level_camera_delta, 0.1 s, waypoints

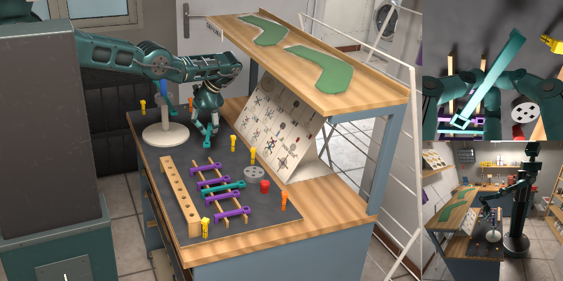R 2 702 1260, 6 100 2, 100 -6 -6, 12, tips 0 -18 153, 11 6 151, -10 6 152. Base. Camera 834, 0 51 86, 100 -1 0

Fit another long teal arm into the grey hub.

R490465524499546506488t500507497i498496498m503495498 B500500500
